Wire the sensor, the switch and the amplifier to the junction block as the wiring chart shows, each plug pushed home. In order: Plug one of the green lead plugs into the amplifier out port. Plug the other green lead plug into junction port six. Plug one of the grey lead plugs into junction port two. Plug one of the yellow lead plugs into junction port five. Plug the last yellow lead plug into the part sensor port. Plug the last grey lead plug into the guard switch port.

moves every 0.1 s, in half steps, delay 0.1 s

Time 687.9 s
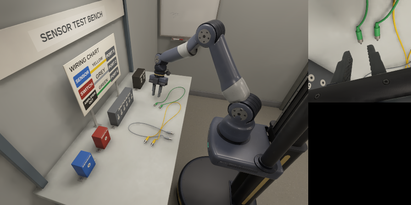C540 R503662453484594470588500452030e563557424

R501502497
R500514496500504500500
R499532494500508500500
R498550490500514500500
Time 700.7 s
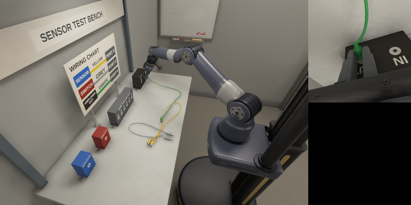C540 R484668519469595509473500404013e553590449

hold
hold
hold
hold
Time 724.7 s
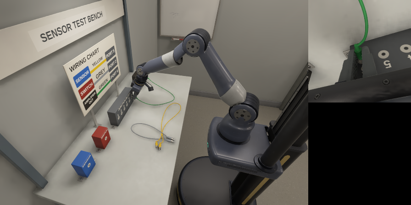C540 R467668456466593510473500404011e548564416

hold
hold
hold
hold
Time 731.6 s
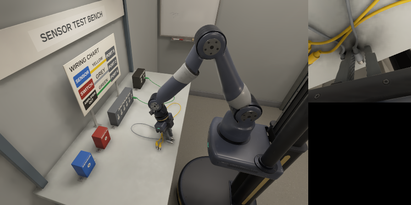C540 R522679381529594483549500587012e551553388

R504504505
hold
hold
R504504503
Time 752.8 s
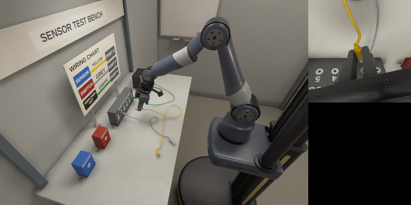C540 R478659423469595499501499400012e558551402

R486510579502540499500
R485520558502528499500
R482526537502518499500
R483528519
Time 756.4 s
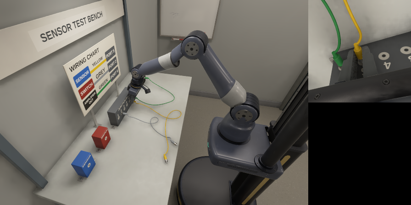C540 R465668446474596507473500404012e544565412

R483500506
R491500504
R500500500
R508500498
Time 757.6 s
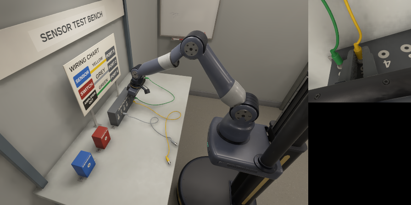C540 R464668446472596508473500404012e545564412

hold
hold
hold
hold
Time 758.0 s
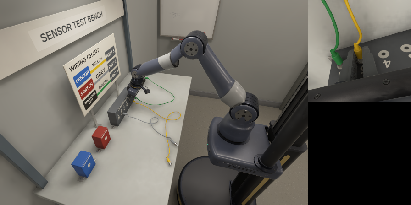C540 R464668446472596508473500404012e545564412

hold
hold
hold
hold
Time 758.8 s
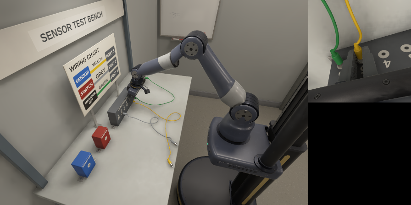C540 R464668446472596508473500404012e545564412

R498498501
R491498504
hold
hold
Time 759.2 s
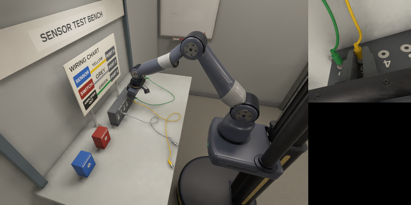C540 R464668446474596507473500404012e544566412

R496500502
R503500501
hold
hold
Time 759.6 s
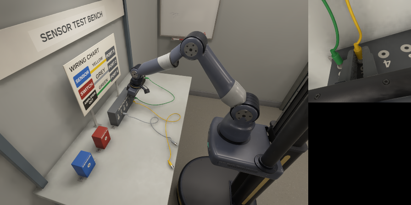C540 R464668446473596507473500404012e544565412

hold
hold
hold
hold
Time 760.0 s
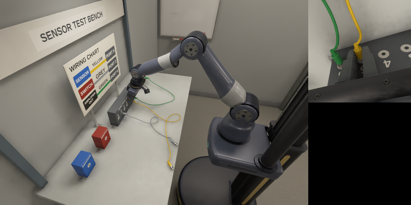C540 R464668446473596507473500404012e545565412

hold
hold
hold
hold
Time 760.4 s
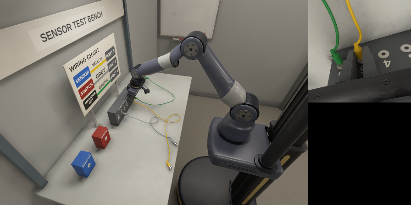C540 R464668446473596507473500404012e545565412

hold
hold
hold
hold
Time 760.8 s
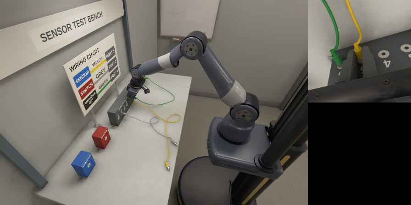C540 R464668446473596507473500404012e545565412

hold
hold
hold
hold
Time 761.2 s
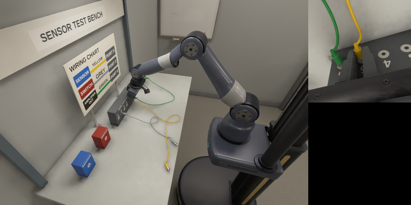C540 R464668446473596507473500404012e545565412

hold
hold
hold
hold
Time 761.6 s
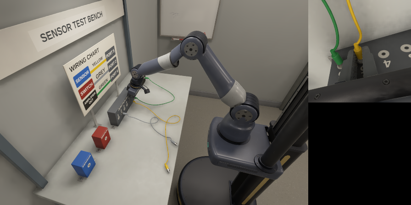C540 R464668446473596507473500404012e545565412

hold
hold
hold
hold
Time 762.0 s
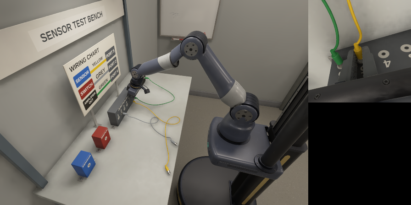C540 R464668446473596507473500404012e545565412

hold
hold
hold
hold
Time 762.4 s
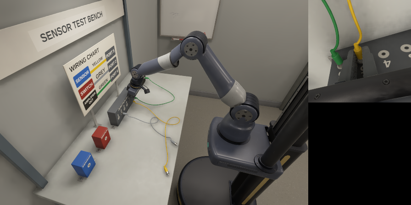C540 R464668446473596507473500404012e545565412

hold
hold
hold
hold
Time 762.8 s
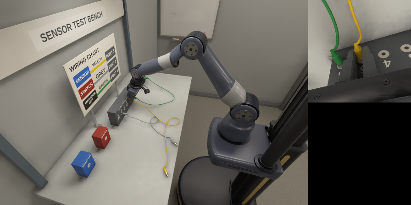C540 R464668446473596507473500404012e545565412

hold
hold
hold
hold
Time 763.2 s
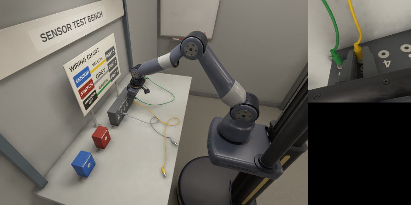C540 R464668446473596507473500404012e545565412

hold
hold
hold
hold
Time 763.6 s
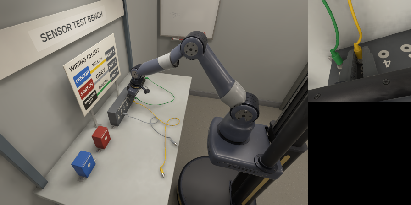C540 R464668446473596507473500404012e545565412

hold
hold
hold
hold
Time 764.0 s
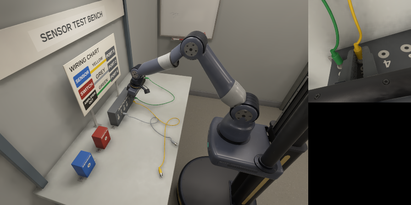C540 R464668446473596507473500404012e545565412

hold
hold
hold
hold
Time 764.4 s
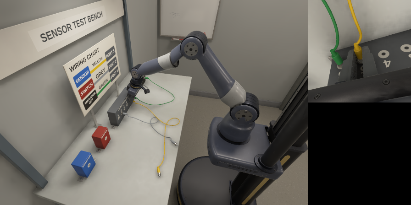C540 R464668446473596507473500404012e545565412

hold
hold
hold
hold
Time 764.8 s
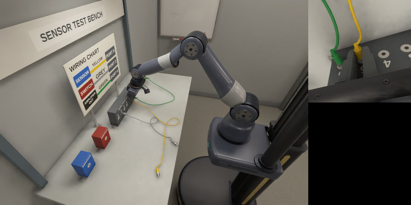C540 R464668446473596507473500404012e545565412

hold
hold
hold
hold
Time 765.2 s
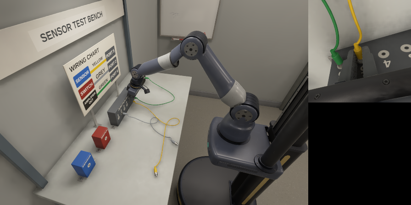C540 R464668446473596507473500404012e545565412

hold
hold
hold
hold
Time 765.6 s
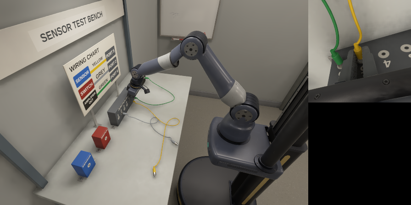C540 R464668446473596507473500404012e545565412

hold
hold
hold
hold
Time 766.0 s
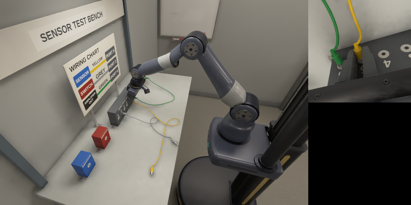C540 R464668446473596507473500404012e545565412

hold
hold
hold
hold
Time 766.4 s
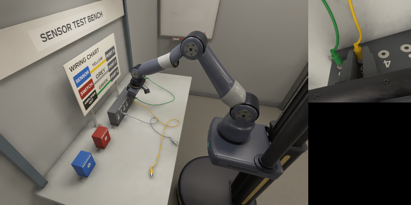C540 R464668446473596507473500404012e545565412

hold
hold
hold
hold
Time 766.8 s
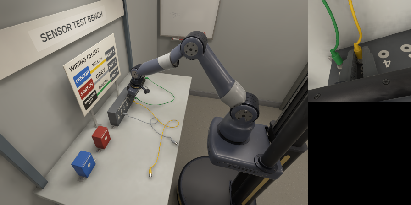C540 R464668446473596507473500404012e545565412

hold
hold
hold
hold
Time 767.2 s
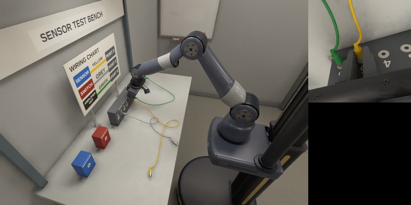C540 R464668446473596507473500404012e545565412

hold
hold
hold
hold
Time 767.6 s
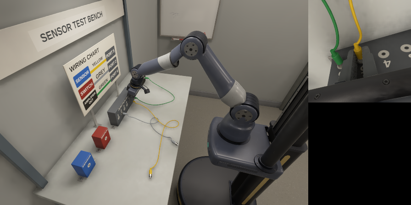C540 R464668446473596507473500404012e545565412

hold
hold
hold
hold
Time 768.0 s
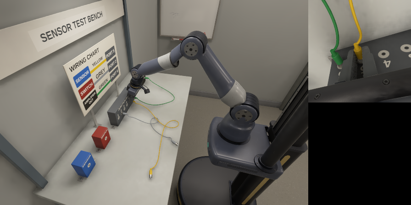C540 R464668446473596507473500404012e545565412

hold
hold
hold
hold
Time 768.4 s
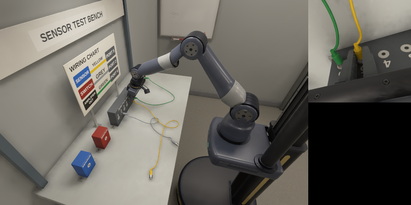C540 R464668446473596507473500404012e545565412

hold
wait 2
R503498501500500500518
hold
hold
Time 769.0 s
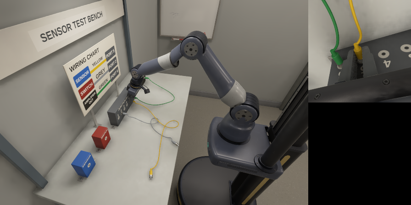C540 R464668446473596507473500404019e545565412

hold
hold
R504492498
R507484497
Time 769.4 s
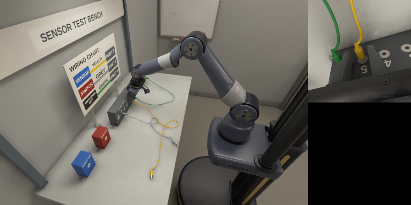C540 R464668446473596507473500404030e545565412

R512474488500496500500
R516470477500492500500
R520470458500484500500
R524476438500474500500
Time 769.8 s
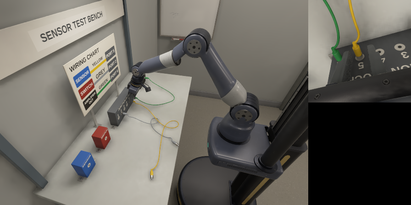C540 R466663444472596507476500403030e548561410

R526488419501464502500
R527496403499456503500
R527500399498454501500
R527500399498454501500
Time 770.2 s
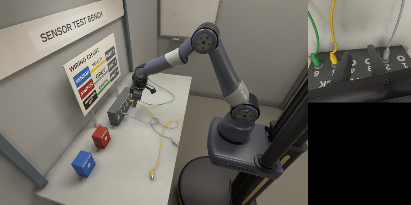C540 R471660426471596500502500400030e553555403

R527500397499454503500
R529500398499456503500
R529502398498456501500
R527500399498454501500
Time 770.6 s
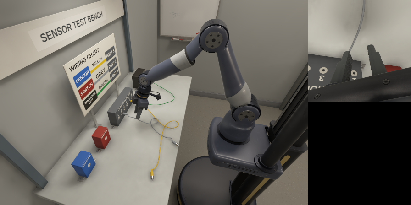C540 R478660401472595488539500408030e558549393

R529500398498454501500
R531500397498454501500
R530502400497454499500
R529502398496454500500
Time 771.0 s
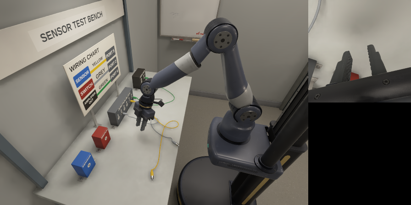C540 R483661381476595480566501424030e560548387

R528500400496456502500
R531500401498456501500
R532500399498454501500
R530500400496454502500
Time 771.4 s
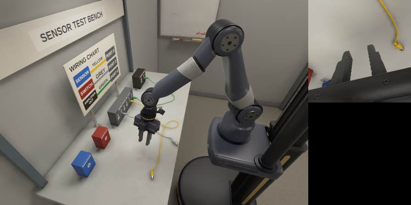C540 R491661355486595471590500456030e560548378

R526500415496460500500
R523500427497466499500
R517500448498476501500
R512498468498486501500
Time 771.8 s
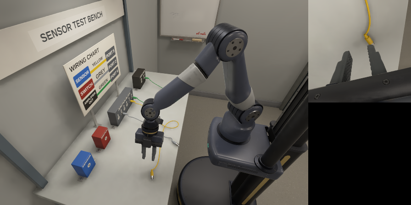C540 R495662338494594467598500481030e559549372

R505498487
R501498497500498500500
R501498502
hold
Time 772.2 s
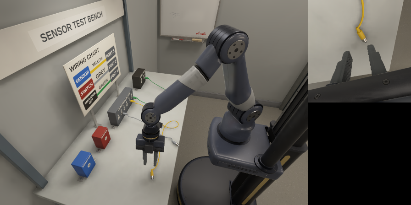C540 R497662334496594466599500488030e559549371

hold
hold
R502498504
R500498504
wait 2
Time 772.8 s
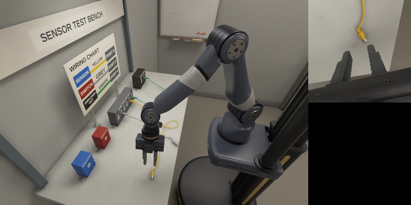C540 R496662334496594466599500488030e559549371

hold
R503516496500492500500
R506534490500484500500
R508550485498478501500
R508558485498474501500
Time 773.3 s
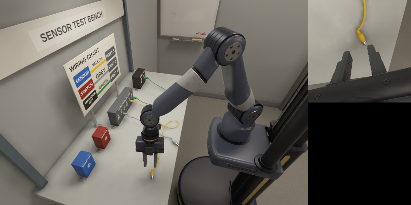C540 R497666333498594466600500494030e556551370

R506554490500482500500
R505542496500492500500
R503526501
R503514501
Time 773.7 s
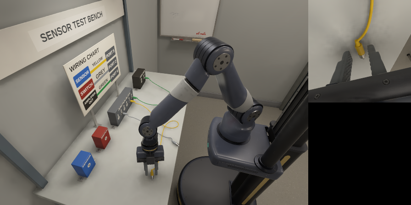C540 R498677330502594466600500507030e549557366

hold
hold
R503504501500500500470
hold
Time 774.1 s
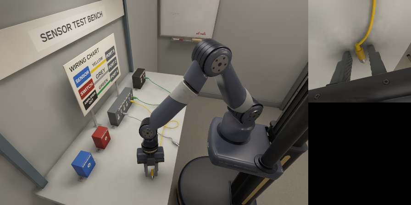C540 R498679330502594466600500507030e548558366

hold
hold
hold
hold
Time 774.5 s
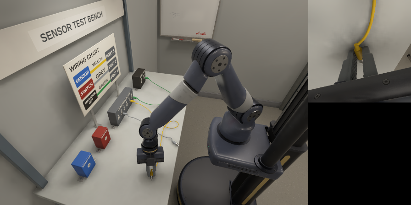C540 R498679330502594466600501507012e548558366

hold
hold
hold
hold
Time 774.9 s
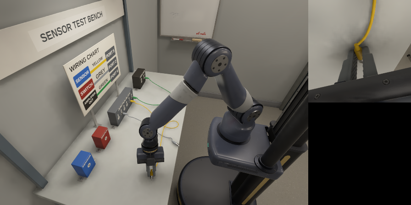C540 R498679330502594466600501507012e548558366

hold
hold
hold
hold
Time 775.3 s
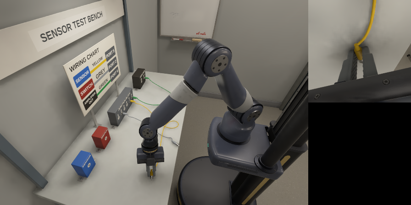C540 R498679330502594466600501507012e548558366

hold
hold
hold
hold
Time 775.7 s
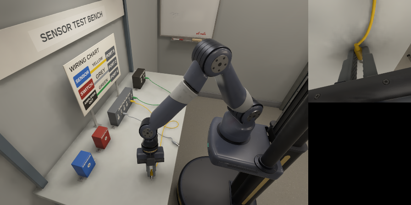C540 R498679330502594466600501507012e548558366

R503496501
R503486501
R496472502499506498500
R489462501500514500500
